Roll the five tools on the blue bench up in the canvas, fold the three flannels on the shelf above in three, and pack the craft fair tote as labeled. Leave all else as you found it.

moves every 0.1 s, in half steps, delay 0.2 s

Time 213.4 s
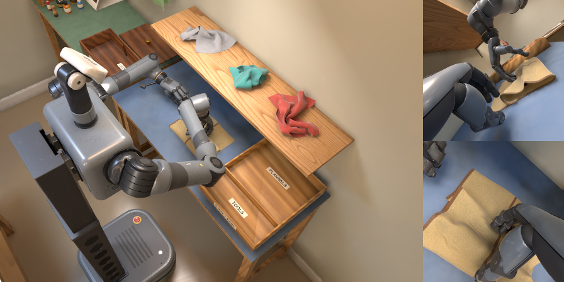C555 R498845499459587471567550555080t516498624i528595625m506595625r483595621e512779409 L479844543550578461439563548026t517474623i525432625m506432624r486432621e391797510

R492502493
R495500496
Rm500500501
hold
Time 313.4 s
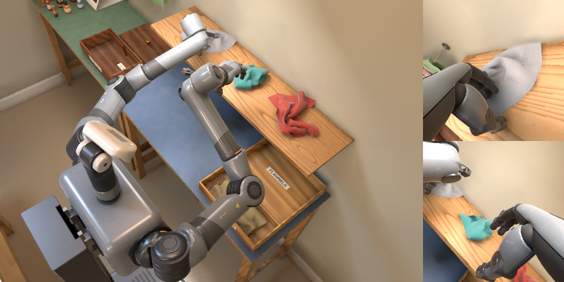C555 R525730469516596523553472580069t517504624i527589625m506590625r484590621e538744372 L502761549505600501491502400044t517483624i526423625m506423624r485422621e430753476

hold
hold
L500504500
L499508498502500499500
hold
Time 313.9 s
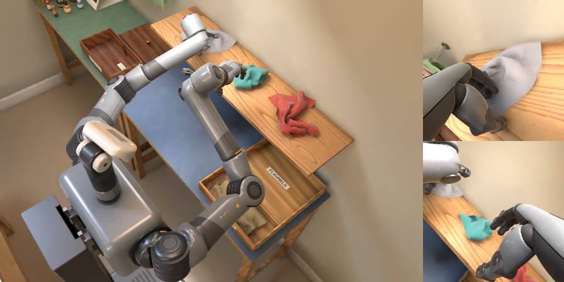C555 R525730469516596523553472580069t517504624i527589625m506590625r484590621e538744372 L502761549505600501491502400044t517483624i526423625m506423624r485422621e430753476

L500506500
hold
hold
L501506504t500497500i500503500m500502500r500503500
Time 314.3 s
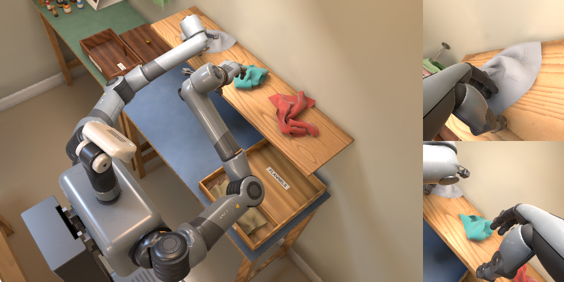C555 R525730469516596523553472580069t517504624i527589625m506590625r484590621e538744372 L502762549506600502492503400043t517483623i526423625m506423624r485422621e430754476

L500506507t500495500i500505500m500504500r500505500
L502506509r501506500
L502506509i500505500m500504500r501506500
L502506509t500495500i500505500m500504500r501506500
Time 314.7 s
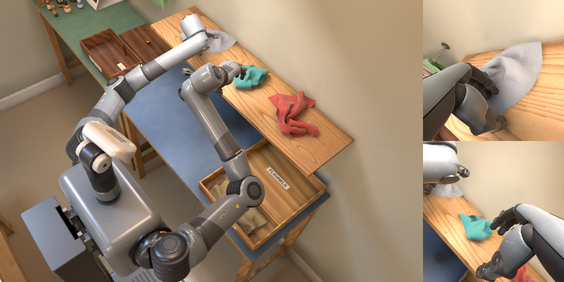C555 R525730468516596523553472580069t517504624i527589625m506590625r484590621e538744372 L502762549506600502491502400038t517481624i526427625m506426624r485426621e430753476

L500506507i500505500m500504500r501506500
L500506507t500495500i500505500m500504500r501506500
L502506509t500494500i500505500m500504501r501506499
L500506510t500494500i500505500m500504501r501506499
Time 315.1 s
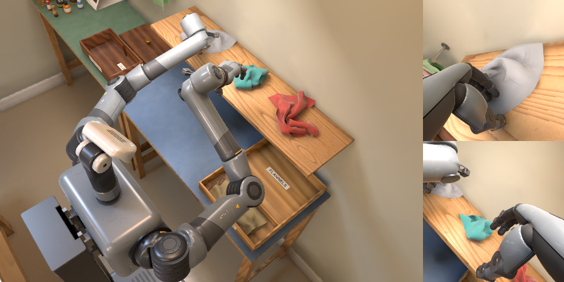C555 R525730468516596523553472580069t517504624i527589625m506590625r484590621e538744372 L502761550506600502491502400032t517480624i525432625m506430624r486433621e431753476

L500506510t500493500i500505500m500505500r501506500
L502506509t500493500i500505500m500506500
L500506507t500493500i500505500m500505500r500505500
Lt500492499i500505500m500505500r501506500
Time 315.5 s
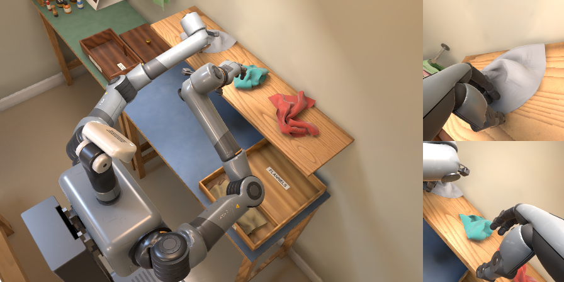C555 R525730468516596523553472580069t517504624i527589625m506590625r484590621e538744372 L502761552506600502491502400021t517475624i525438625m506436625r486440621e432752476

Lt500492499i500505500m500506500
Lt500492499i499505500m500506500r500505500
Li499506500m500506500r501506500
Lt500495500i499506500m500505500
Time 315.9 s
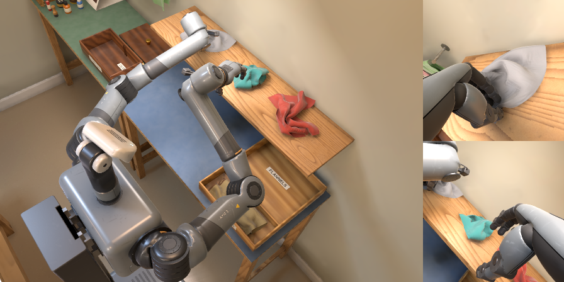C555 R525730469516596523553472580069t517504624i527589625m506590625r484590621e538744372 L502762552506600502491503400007t516467624i524444625m506442625r487446621e432752476

Lt500496500i499506499m500505500
Lt500494500m500505500
Lt501496499m500501499
Lt502486496i499510497m500504498r500501500
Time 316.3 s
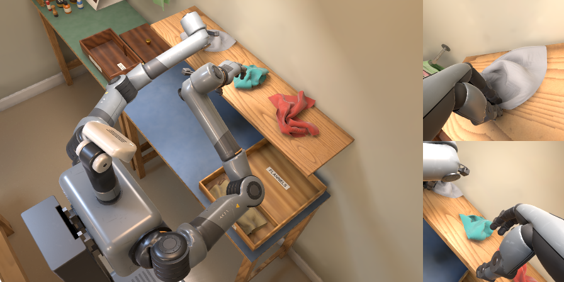C555 R525730469516596523553472580069t517504624i527589625m506590625r484590621e538744372 L502761553506600502491503400000t516465624i524448625m506448625r487452621e432752476

Lt503476491i499515494m500507496
Lt504470488i498519492m500509496
hold
R505500494500496500500 L500500500
R510500483500492500500 L499492498501502502500
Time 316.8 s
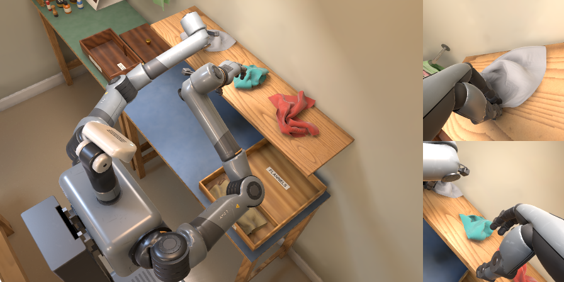C555 R525730469516596523553472580069t517504624i527589625m506590625r484590621e538744372 L502761552506600502491503400000t516464624i524449625m506449625r487453621e432752476

R517500472500488500500 L498480494502506503500
R519500463500484500500 L497468490504508502500
R522502453501482502500 L494460485503510500500
R524504449501480502500 L491456482503512500500
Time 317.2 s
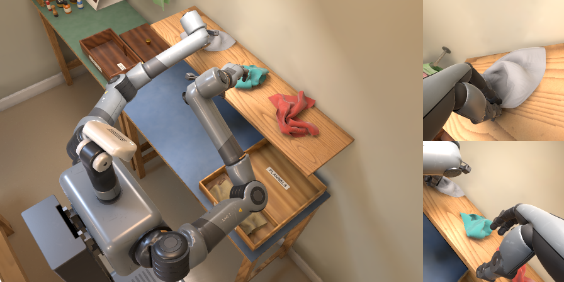C555 R527730465514596524548472583069t517504624i527589625m506590625r484590621e540746369 L502759552504600503489504401000t515463624i524449625m506449625r487453621e432751476

R524508449500478500500 L487456477506516501500
R523514450502480499500 L484456472506518501500
R523518450502480499500 L480452470504518499500
R521518449503480500500 L477450467506520498500
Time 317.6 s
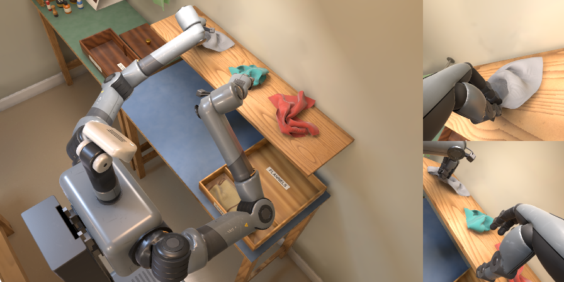C555 R532732454510596527534471589069t517504624i527589625m506590625r484590621e546753360 L500750548505600506478507403000t515463624i524449625m506449625r487453621e428750477

R522518446503480500500 L475450464506522498500
R522518446503480500500 L477450463506522498500
R523518447502478499500 L478448464506520498500
R523520447502478499500 L478450464507520500500t505471488e470486503
